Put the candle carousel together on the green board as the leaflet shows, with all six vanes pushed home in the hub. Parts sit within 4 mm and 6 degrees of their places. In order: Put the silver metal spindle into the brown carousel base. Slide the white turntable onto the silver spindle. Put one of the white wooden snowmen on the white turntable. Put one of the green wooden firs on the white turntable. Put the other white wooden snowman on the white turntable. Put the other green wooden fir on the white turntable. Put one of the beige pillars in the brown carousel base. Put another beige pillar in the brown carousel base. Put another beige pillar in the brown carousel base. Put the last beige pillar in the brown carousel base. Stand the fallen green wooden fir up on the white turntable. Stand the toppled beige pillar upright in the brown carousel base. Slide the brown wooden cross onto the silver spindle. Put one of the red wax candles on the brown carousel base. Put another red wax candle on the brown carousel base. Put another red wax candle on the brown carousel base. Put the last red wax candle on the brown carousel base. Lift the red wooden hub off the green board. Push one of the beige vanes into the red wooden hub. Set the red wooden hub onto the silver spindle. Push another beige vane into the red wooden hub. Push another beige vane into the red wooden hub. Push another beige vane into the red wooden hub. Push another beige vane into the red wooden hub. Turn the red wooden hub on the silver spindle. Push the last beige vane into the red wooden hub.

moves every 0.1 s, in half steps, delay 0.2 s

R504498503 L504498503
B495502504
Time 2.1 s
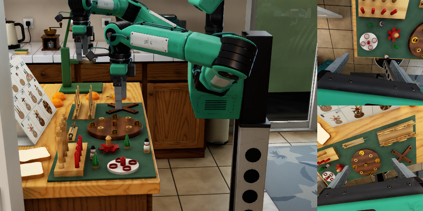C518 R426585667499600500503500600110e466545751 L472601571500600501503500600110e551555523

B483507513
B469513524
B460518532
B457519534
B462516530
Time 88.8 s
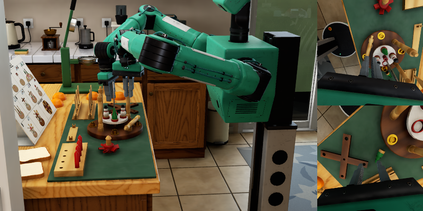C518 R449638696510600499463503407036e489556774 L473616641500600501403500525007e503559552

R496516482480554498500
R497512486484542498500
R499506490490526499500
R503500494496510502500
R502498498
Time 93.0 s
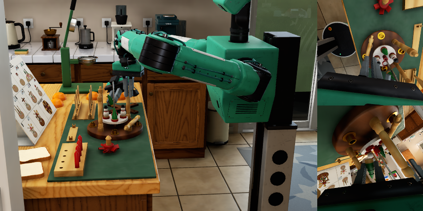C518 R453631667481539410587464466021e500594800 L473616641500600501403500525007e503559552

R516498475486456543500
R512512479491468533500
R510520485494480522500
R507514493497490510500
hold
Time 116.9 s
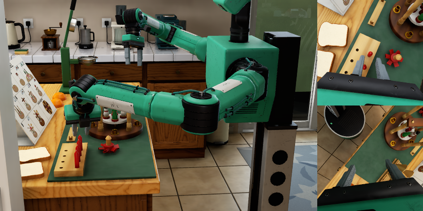C518 R474604720503595470447476419080e517582812 L436632586481584551593500536030e530592518

L494540523500502498500
L494534522
L496526516
R504498500 L499514510500500502470e489500507
L502506504
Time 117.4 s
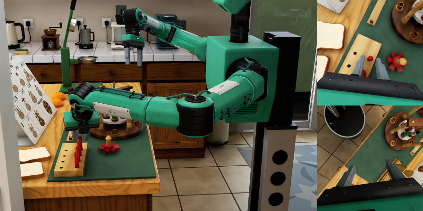C518 R473604720503595470447476419080e517582812 L434640591482584551594499535030e527595520

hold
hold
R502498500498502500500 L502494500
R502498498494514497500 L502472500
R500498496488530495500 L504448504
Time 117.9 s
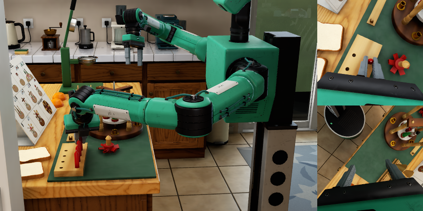C518 R474603720503595470447476419080e517582812 L433642592481584551594500535012e526595520

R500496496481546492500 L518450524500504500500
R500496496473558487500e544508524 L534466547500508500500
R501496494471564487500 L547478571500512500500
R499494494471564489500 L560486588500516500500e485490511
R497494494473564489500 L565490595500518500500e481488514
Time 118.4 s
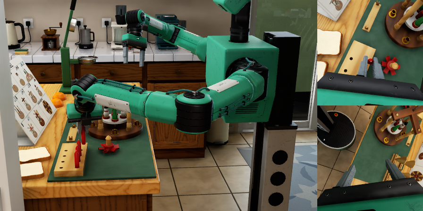C518 R473603719497590456422470444080e524584817 L437633597483584551595500532013e526592521

R496494496473562487500 L565490593502518500500e476492518
R496496496477552490500 L565490591502518498500
R498496498482536494500 L558492584502518500500
R500498498490518497500 L544506563500512500500
L528514539500508500500
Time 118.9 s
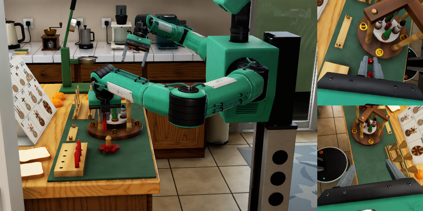C518 R472602717476578443404473504080e536586822 L454631622491584553599500517012e521589524

L514512517
hold
L502498498
hold
hold
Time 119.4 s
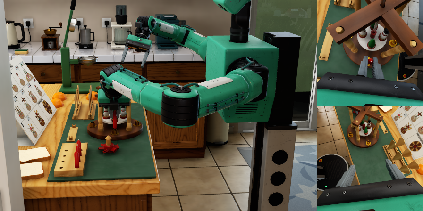C518 R472602717473576441404475513080e538587823 L460633632495584554599500510012e517591527

hold
R502498498 L500500498
R502498496 L500500496
hold
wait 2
L502502500
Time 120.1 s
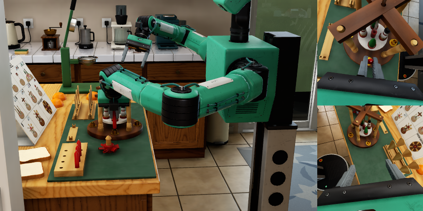C518 R472602717473576441404475512080e538587823 L460633632495584554600500510012e517591527

L502506500502500500500
L502508502
L502510500
R502498498500502500500 L502510500
L502510500
L504510498
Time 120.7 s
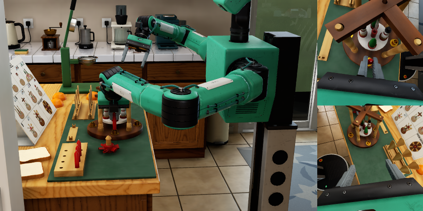C518 R472602717473576441404475512080e538587823 L459635632495584554600500510012e517592527

L502510498
L502508498e498498502
L502508498
L502504498
hold
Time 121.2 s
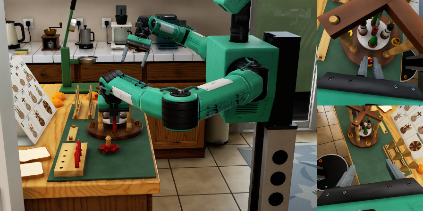C518 R472602717472576441404475513080e538587823 L459638632495584555599500510012e517593527

hold
L502502498500500500513
hold
hold
hold
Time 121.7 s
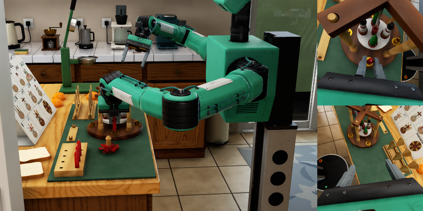C518 R472602717472576441404475513080e538587823 L459639632495583555599500510025e517593527

L505480492
L505442474
L498428456494500499504
L486450442482500498500
L470480433466500497500e484456517
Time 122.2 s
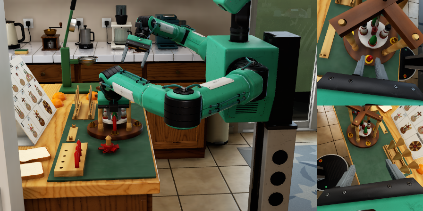C518 R472602717472576441404475513080e538587823 L460631628495584554599500510025e519591525

L454504417450500495500
L443512406440500494500
L439512402438500494500
L441510402438500494500e455462552
L443510402438502494500e456460556
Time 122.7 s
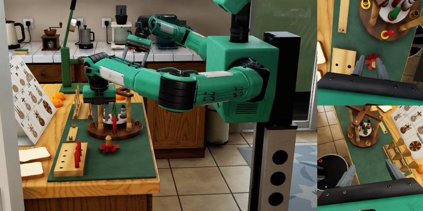C518 R471602717472576441404475513080e538587823 L448629607499598517599499510029e515580530

L448506413444502497500e461470552
L462504432456500498500
L476502455470500499500
L490500479
hold
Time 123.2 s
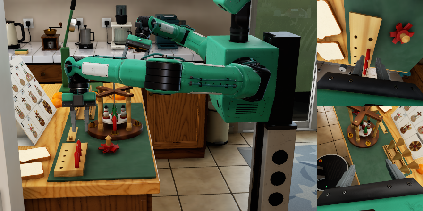C518 R471602717472576441404475513080e538587823 L435631585504596471600499510029e506572542

hold
hold
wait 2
L504502498
hold
hold
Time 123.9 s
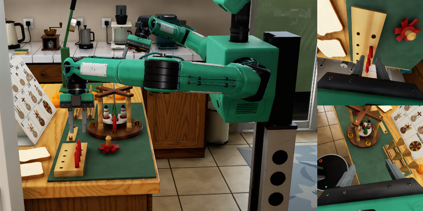C518 R472602717472576441404475513080e538587823 L434631584503595468600500510029e504572543

L502498500
hold
L502500498
L505518490
L508538483
L506546478500498500500
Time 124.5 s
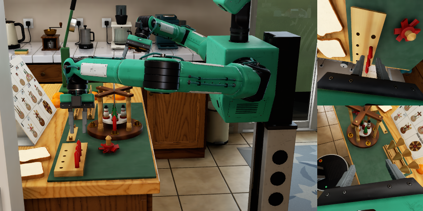C518 R472602717472576441404475513080e538587823 L434632584503595468600500510029e505572543

L504544480
L504534484
L505520492500500500470
L504508496
L502500498
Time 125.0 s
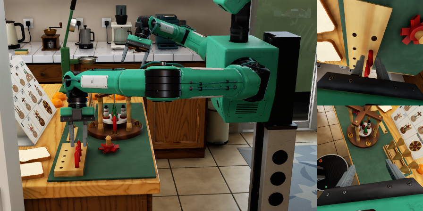C518 R472602717472576441404475513080e538587823 L435643579504594467599500511029e505578541

hold
L502496498
L502474498e500484504
L502448502
L508434523
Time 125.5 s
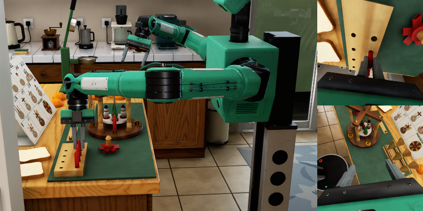C518 R472602717472576441404475513080e538587823 L435643579504594467599499511012e506578540

L516430546
L521428568498500500500
L524424585e480458544
L527422593e482434557
L527420595e486426563
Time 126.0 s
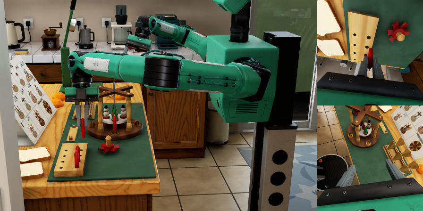C518 R472602717472576442404475513080e538587823 L438625591504594467599500510012e504570544

L527422595e489424569
L527426597e489434573
L526438601e492438582
L524448607e491444590
L521460613500500502500e485464593
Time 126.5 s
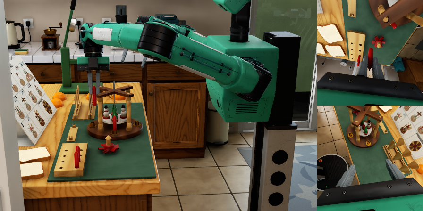C518 R472602717472576441404475513080e538587823 L445605617504594467599499510012e501551561

L521474619e479484594
L519488618e476496598
L516494620502500500500e478502602
L517514616e480514601
L519534610e483524595
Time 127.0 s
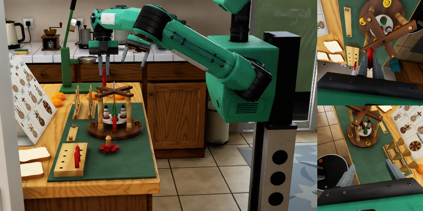C518 R472602717472576441404475513080e538587823 L450597650504594466599500510012e497542587

L518566584e479538572
L517596552e478546542
L516614524e476552520
L514614505e477554508
L510594501e482548504
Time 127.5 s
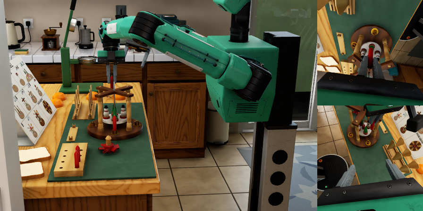C518 R472602717472576441404475513080e537587822 L454615673504594466599500511012e492549608

L508570501e485540507
L506536501e492524503
L504512498e498508502
hold
hold
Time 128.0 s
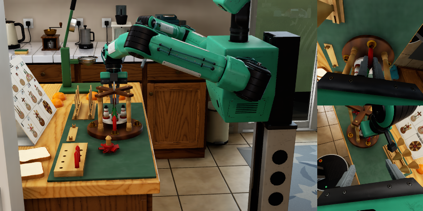C518 R472602717472576441404475513080e537587822 L456634674504594466599500511012e488559609

hold
hold
L502496496
L502494496
hold
hold
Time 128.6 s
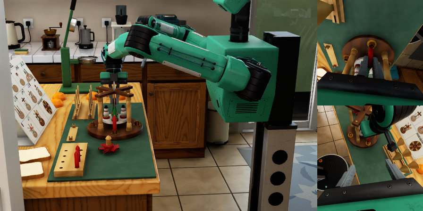C518 R472602717472576441404475513080e537587822 L456634674504594466599500511012e488559609

hold
L502500498
L502504500502500500500
L504508502
L504508502
L504510500
L502510498
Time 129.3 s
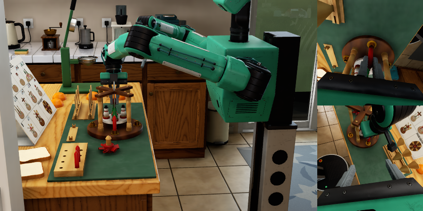C518 R472602717472576441404475513080e537587822 L456635674504594467599500511012e487559609

L502510498
L502510498
L502510498
L502508498
L502506498
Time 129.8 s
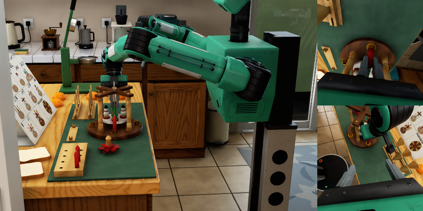C518 R472602717472576441404475513080e537587822 L456638675504594467599500511012e487561609

hold
hold
hold
L504498498500500500513
hold
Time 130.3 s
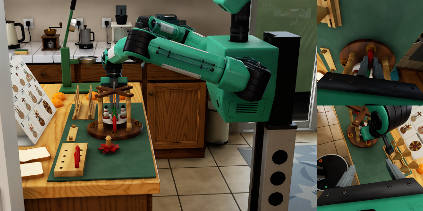C518 R472602717472576441404475513080e537587822 L456640675504594467599500511012e487562609

hold
hold
L500476504
L499436514e510472517
L499408514500500500504e517458516
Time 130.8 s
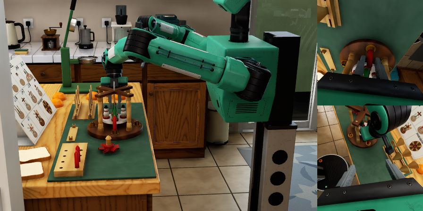C518 R472602717472576441404475513080e537587822 L456639675504594467599499511025e487562609

L500402502e518456504
L496402480e517458486
L489396453e517456466
L475414425e515466447
L459450402e508484435
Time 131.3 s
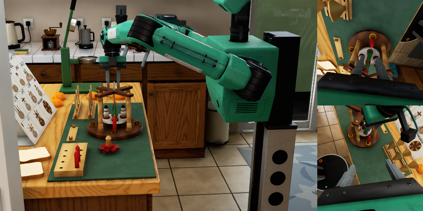C518 R472602717472576441404475513080e537587822 L454615674504594467599500510029e491552610

L447482388e503502428
L441502382e501512428
L447514382e503516432
L451518381e505520430
L460522377e507522428
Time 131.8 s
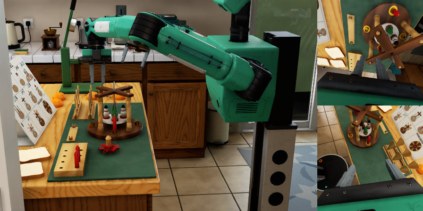C518 R471602717472576441404475513080e537587822 L441606647504595468599499511029e493547591

L472528375e511520425
L486534378e518520421
L498542377e522524418
L508546378e528526416
L512548381e530526423
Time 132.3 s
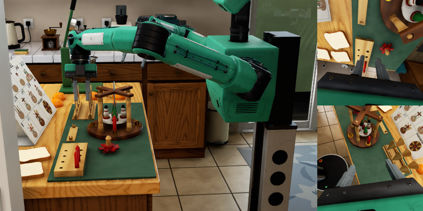C518 R472602717472576441404475513080e538587823 L432615613504595468599500511029e497552569

L512548381e533526427
L514548383e535526431
L512542397
L510532419
L507520446
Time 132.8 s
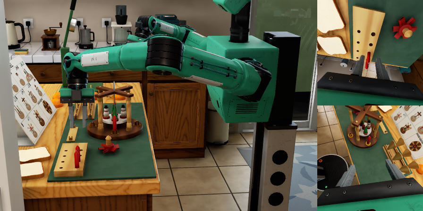C518 R472602717472576441404475513080e538587823 L435628581504595468599500511029e506559547

L504506476
hold
hold
hold
hold
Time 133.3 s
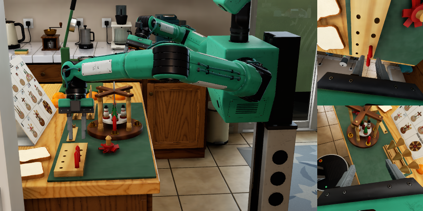C518 R472602717472576441404475513080e538587823 L436632572504595468599500511029e511562540

L504500500
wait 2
L502498500
hold
L502502498
L503520492
L504538484
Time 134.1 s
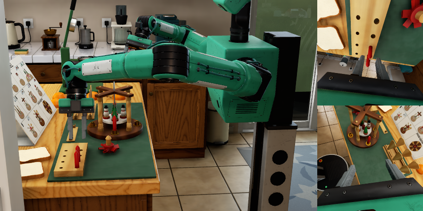C518 R472602717472576441404475513080e538587823 L436632572504595468599500511029e510562540

L504546480e496518496
L504542482
L503528488
L505518492500500500470
L504508496
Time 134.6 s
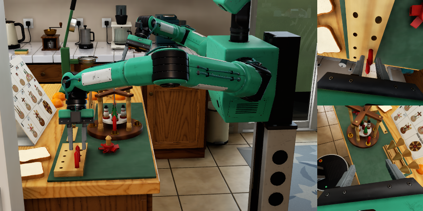C518 R472602717472576441404475513080e538587823 L436641569504595468599500511029e510566539

hold
hold
L502494498
L502472498
L502448504500498500500
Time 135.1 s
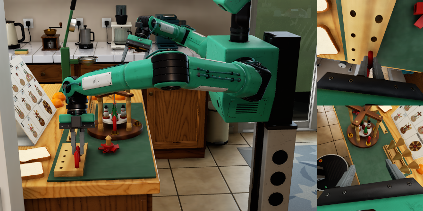C518 R472602717472576441404475513080e538587823 L436644568504595468599500511012e510567538

L503446530500482500500
L504460563500464500500e469480545
L503474593500448500500e453484566
L503480613500436500500e446492577
L504488621500432500500e446502581
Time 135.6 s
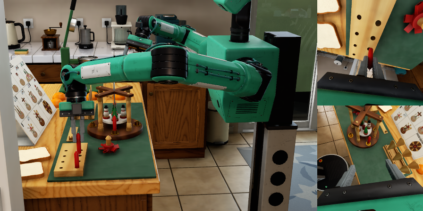C518 R472602717472576442404475513080e538587823 L437634575508595469597500524012e508563542

L502492623500432500500e450506583
L500496627500430500500e453510586
L498498626500430500500e457514586
L498500626502432500500e464516581
L497498628502432502500e468516579
